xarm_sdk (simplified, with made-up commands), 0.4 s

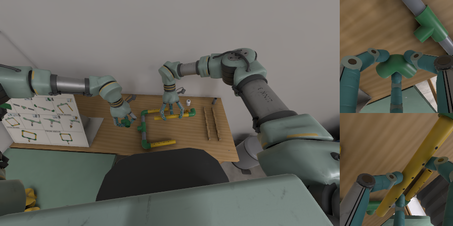R 488 -67 74, -33 -4 -94, -94 1 33, 56, tips 0 3 140, 42 31 147, -42 33 146. L 465 185 77, 0 0 -100, -23 -97 0, 27, tips 0 22 145, 18 -10 146, -19 -11 146. Base. Head -7 53. Camera 101 -8 602, 60 -7 -80, -12 -99 0
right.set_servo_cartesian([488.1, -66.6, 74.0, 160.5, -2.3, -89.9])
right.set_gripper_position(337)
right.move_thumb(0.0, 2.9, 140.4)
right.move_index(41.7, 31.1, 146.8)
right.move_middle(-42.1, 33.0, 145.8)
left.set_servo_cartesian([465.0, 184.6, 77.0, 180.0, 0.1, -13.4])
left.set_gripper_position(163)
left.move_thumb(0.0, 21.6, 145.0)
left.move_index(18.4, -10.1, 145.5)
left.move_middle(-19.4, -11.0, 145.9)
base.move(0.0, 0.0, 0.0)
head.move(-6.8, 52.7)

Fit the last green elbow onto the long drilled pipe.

right.set_servo_cartesian([488.1, -66.6, 74.2, 160.5, -2.4, -89.9])
right.set_gripper_position(249)
right.move_thumb(0.0, 26.1, 119.9)
right.move_index(36.3, 7.6, 144.2)
right.move_middle(-35.7, 9.7, 143.4)
left.set_servo_cartesian([466.1, 173.2, 81.3, 179.9, 0.1, 7.9])
left.set_gripper_position(75)
left.move_thumb(0.0, 8.3, 139.1)
left.move_index(-0.1, -3.3, 136.8)
left.move_middle(0.9, 0.4, 134.5)
head.move(-6.9, 52.7)
